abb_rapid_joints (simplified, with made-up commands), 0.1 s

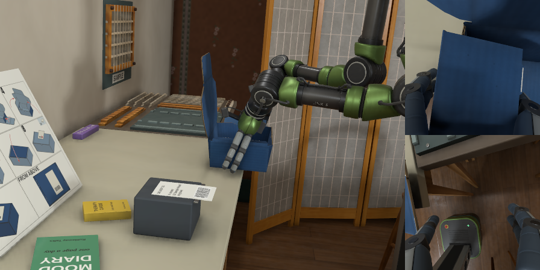R joints 42 -5 97 50 -111 58, 401 -344 831, 26 17 -95, -5 -98 -19, 125, tips 0 -71 146, 12 71 147, -12 71 146. L joints -14 -11 103 33 -66 92, 464 88 822, 36 7 -93, 4 -100 -6, 121, tips 0 70 145, 12 -69 147, -12 -68 147. Torso joints 692. Base. Camera 377 1386 1209, 13 -96 -24, -99 -14 6
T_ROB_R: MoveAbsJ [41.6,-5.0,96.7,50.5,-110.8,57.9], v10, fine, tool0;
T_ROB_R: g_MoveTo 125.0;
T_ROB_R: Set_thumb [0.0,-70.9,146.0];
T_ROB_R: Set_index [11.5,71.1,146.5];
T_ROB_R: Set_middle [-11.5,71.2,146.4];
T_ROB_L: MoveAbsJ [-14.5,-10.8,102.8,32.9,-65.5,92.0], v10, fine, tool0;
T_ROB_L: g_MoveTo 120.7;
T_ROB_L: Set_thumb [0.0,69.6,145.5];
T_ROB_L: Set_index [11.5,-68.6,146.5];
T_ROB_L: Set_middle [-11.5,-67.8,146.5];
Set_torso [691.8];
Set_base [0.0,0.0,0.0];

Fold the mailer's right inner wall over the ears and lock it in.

T_ROB_R: MoveAbsJ [38.5,-5.3,101.0,57.4,-112.8,59.2], v300, fine, tool0;
T_ROB_R: g_MoveTo 104.7;
T_ROB_R: Set_thumb [0.0,-59.9,145.0];
T_ROB_R: Set_index [11.5,59.1,146.5];
T_ROB_R: Set_middle [-11.5,59.2,146.4];
T_ROB_L: MoveAbsJ [-15.5,-10.6,101.6,31.1,-64.6,92.7], v80, fine, tool0;
T_ROB_L: g_MoveTo 121.4;
T_ROB_L: Set_thumb [0.0,69.7,145.7];
T_ROB_L: Set_index [11.5,-68.7,146.5];
T_ROB_L: Set_middle [-11.5,-66.8,146.6];
Set_base [0.0,-0.1,0.0];
